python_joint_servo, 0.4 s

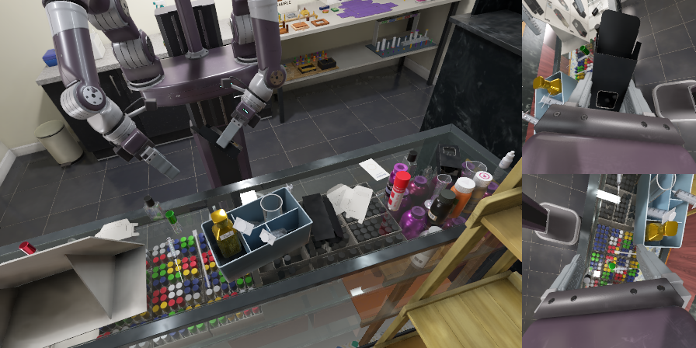R joints 6 30 12 94 33 49 35, 492 -143 217, 4 41 -91, 90 39 22, 94. L joints -1 25 25 119 97 49 -25, 400 17 180, 19 -75 -63, -86 18 -48, 55. Torso joints 940. Base. Camera 1073 14 682, -70 10 -70, 24 96 -11
right.servo_j([0.106, 0.522, 0.216, 1.646, 0.582, 0.847, 0.605])
right.gripper.move(0.094)
left.servo_j([-0.014, 0.433, 0.445, 2.082, 1.688, 0.855, -0.436])
left.gripper.move(0.055)
torso.move(0.940)
base.move(0.000, 0.000, 0.000)

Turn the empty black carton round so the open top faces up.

right.servo_j([0.202, 0.521, 0.260, 1.612, 0.407, 0.830, -0.126])
left.servo_j([-0.010, 0.462, 0.368, 2.169, 1.741, 0.874, 0.204])
left.gripper.move(0.051)
